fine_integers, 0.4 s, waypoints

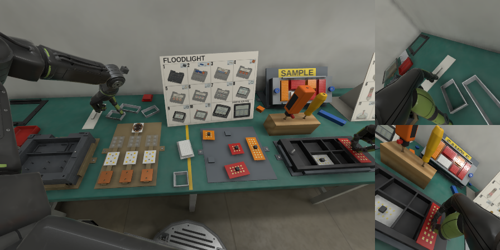R 517 -539 57, -2 6 -100, 97 25 0, 0, tips 16 36 124, 17 58 125, 6 45 63, -10 43 56, -22 42 51. L 511 474 50, -1 0 -100, 0 -100 0, 96, tips 15 10 124, 23 -103 125, 6 -104 125, -10 -40 66, -21 -39 60. Base. Head 12 48. Camera 99 15 507, 65 14 -74, 21 -98 0
51688,-53855,5700,-18987,-24395,-576,43,1582,3599,12403,1654,5819,12488,625,4465,6259,-1007,4320,5561,-2177,4168,5121,51077,47364,5032,31410,-58,-158,9600,1541,1033,12360,2348,-10282,12530,609,-10444,12534,-964,-4018,6621,-2120,-3909,5957,0,0,0,2104,8388

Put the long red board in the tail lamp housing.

52290,-54226,4845,-18978,-24398,-573,0,1669,4590,12106,1783,4839,12136,623,4465,6248,-1038,4268,5570,-2137,4165,5125,51088,47356,5030,31411,-60,-162,9600,1535,1028,12398,2353,-10427,12513,612,-10424,12537,-973,-4029,6537,-2073,-3900,5892,-2,2,-1,2110,8386
